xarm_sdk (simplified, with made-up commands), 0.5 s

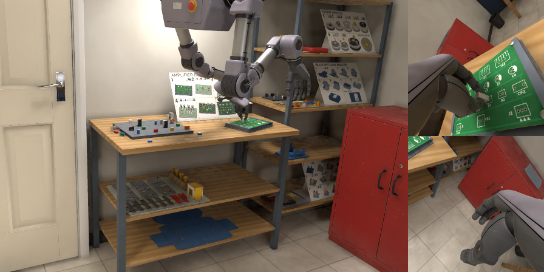R 313 -287 283, -21 -5 -98, 98 0 -21, 60, tips 15 9 125, 24 84 126, 5 84 125, -14 85 122, -36 84 110. L 568 175 52, 33 -4 -94, -35 92 -16, 0, tips 15 -37 124, 21 -56 125, 5 -45 63, -12 -43 56, -28 -40 51. Base. Camera -1194 -1232 564, 69 67 -27, 71 -70 6
right.set_servo_cartesian([313.3, -287.4, 283.4, -168.0, 3.0, 90.6])
right.set_gripper_position(531)
right.move_thumb(15.3, 9.2, 124.6)
right.move_index(23.9, 84.2, 125.7)
right.move_middle(5.0, 84.2, 125.3)
right.move_ring(-14.2, 84.8, 121.7)
right.move_little(-35.9, 84.4, 109.5)
left.set_servo_cartesian([567.7, 174.8, 52.0, -170.5, 16.9, -156.6])
left.set_gripper_position(0)
left.move_thumb(15.2, -37.4, 123.7)
left.move_index(21.2, -55.5, 125.1)
left.move_middle(5.0, -44.8, 63.0)
left.move_ring(-11.8, -42.6, 55.6)
left.move_little(-27.7, -39.8, 50.8)
base.move(0.0, 0.0, 0.0)

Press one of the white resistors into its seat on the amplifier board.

right.set_servo_cartesian([313.3, -286.8, 283.4, -168.0, 3.0, 90.6])
right.set_gripper_position(533)
right.move_thumb(15.4, 8.8, 124.5)
right.move_index(24.0, 84.4, 125.7)
right.move_middle(5.0, 83.7, 125.3)
right.move_ring(-14.6, 85.5, 121.7)
right.move_little(-35.8, 84.3, 109.7)
left.set_servo_cartesian([565.7, 175.2, 45.3, -170.5, 16.9, -156.6])
left.move_thumb(19.3, -55.1, 116.8)
left.move_index(20.2, -37.9, 116.9)
left.move_ring(-11.5, -41.8, 56.4)
left.move_little(-27.4, -39.9, 50.8)
base.move(-0.2, -0.2, 0.0)
